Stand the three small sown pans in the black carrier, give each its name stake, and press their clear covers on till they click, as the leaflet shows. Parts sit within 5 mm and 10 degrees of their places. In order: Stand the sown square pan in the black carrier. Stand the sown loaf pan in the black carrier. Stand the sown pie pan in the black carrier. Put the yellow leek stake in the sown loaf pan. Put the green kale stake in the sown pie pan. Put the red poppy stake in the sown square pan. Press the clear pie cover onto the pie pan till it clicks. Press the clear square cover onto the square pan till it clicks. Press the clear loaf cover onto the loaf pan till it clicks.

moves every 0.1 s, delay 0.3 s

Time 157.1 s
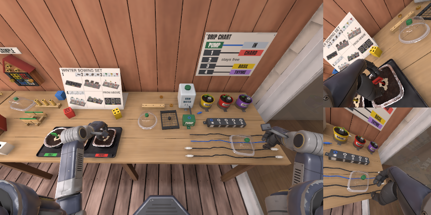C549 R623632311500600500556500583022t515529624i524566626m507565625r490541566l478539559e593622224 L419661337496600502500502400038t515480624i523427626m506426625r490460564l478460558e433631237 E500549

L500491499e492498500
L500476499l500501501e483495503
L506468503
L517469510
L529477518
L536489523
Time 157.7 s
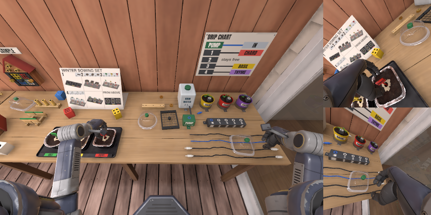C549 R623632311500600500556500583022t515529624i524566626m507565625r490541566l478539559e593622224 L419654338496600502500502400038t515480624i523427626m506426625r490460566l479461559e430630238 E500549

L541498525499501499500
L541500525
L541499525500500499500e494489534
L541499525e497488536
L541500525500500499500e503488537
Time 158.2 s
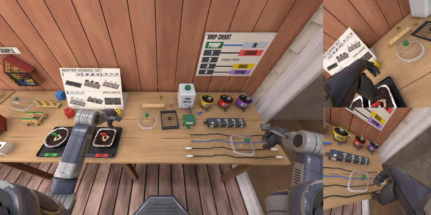C549 R623632311500600500557500583022t515529624i524566626m507565625r490541566l478539559e593622224 L438647349497600501499501400038t515480624i523427626m506426625r490460566l479461560e420626251 E500549

L541500525e507487537
L541499526501500499500
L541499525
L539499523500500499500
L534499521
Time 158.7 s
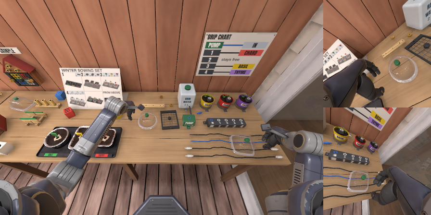C549 R623632310500600500557500583022t515529624i524566626m507565625r490541566l478539559e593622224 L461647364498600500499500400038t515480624i523427626m506426625r490460566l479461560e420619271 E500549

L524499515
L511499506501501499500
hold
hold
hold
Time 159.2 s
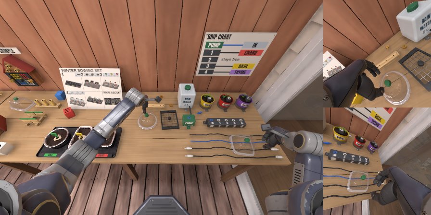C549 R623632310500600500557500583022t515529624i524566626m507565625r490541566l478539559e593622224 L479647375499600500499500400038t515480624i523427626m506426625r490460566l479461560e430612288 E500549

hold
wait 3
L498499498
hold
hold
hold
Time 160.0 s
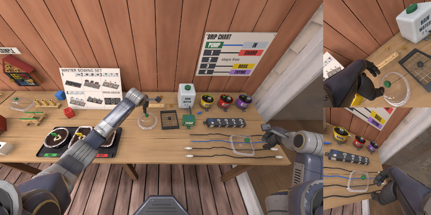C549 R623632310500600500556500583022t515529624i524566626m507565625r490541566l478539559e593622224 L479647375500600500499500400038t515480624i523427626m506426625r490460566l479461560e430612288 E500549

L499513499
L500526499e501504496
L501528499500500499500
L499525499
L499520499
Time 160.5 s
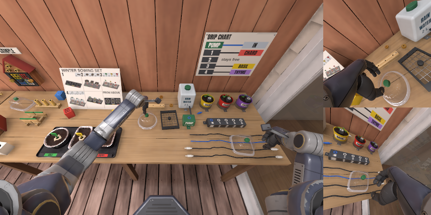C549 R623632310500600500556500583022t515529624i524566626m507565625r490541566l478539559e593622224 L479651375500600500499500400038t515480624i523427626m506426625r490460566l479461560e430612287 E500549

L499514499
L500507499500500500500
hold
Li501500500
hold
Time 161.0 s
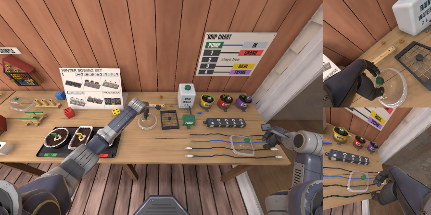C549 R623632310500600500556500583022t515529624i524566626m507565625r490541566l478539559e593622224 L479662375500600500499500400038t515480624i523427626m506426625r490460566l479461560e431615285 E500549

Lt500496500i501505500m500504500
Lt500488500i500513500m500512500
L500500499m500512500
Lt500489500i499510500m500512500
L500500499t500502500i500507500m500505500
Lt501496499i499504499m500501499
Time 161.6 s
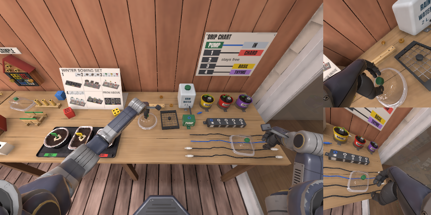C549 R623632310500600500556500583022t515529624i524566626m507565625r490541566l478539559e593622224 L479662375500600500499500400030t515476624i524431626m506431625r490460566l479461560e431615285 E500549

Lt501488496i499507497m500504497r500500498l500499498
Lt502478493i498508496m500506496r500500497l501500497
Lt502478492i498510496m500507496l501499497
Lt503478493i498511497m500509497r500500497l501499497
Lt503480494r500500497
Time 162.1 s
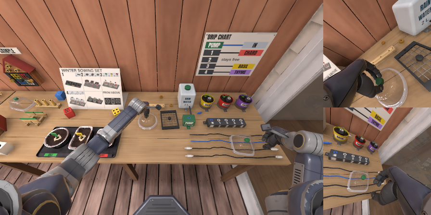C549 R623632310500600500556500583022t515529624i524566626m507565625r490541566l478539559e593622224 L479662375500600500499500400018t515472625i524439626m506439625r490460565l478461559e431615285 E500549

Ll500500498
Lt502479493i498511496r500500497l500500498
hold
Li498510496m499508496r500499497l500499498
hold
hold
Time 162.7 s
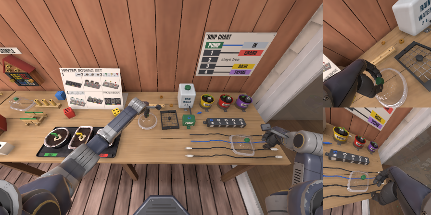C549 R623632311500600500556500583022t515529624i524566626m507565625r490541566l478539559e593622224 L479661375500600500499500400016t515471624i524440626m507439625r490460560l479460554e431615285 E500549

L499498498t503479493r500499498l500499498
L499491498
L499476499
L497463499500499500500r499498499
L490455497500497500500
L482452494500494500500e488489507
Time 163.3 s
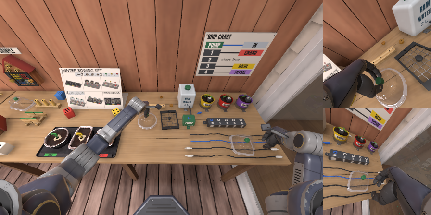C549 R623632310500600500556500583022t515529624i524566626m507565625r490541566l478539559e593622224 L479660375500600500499500400016t515471624i524439626m506439625r490459556l478458551e431615285 E500549

L471458491500491500500e485491502
L460468489499488500500e484496496
L453479487499485500500e484502490
L450489485500484500500e485505485
L448495484500483500500
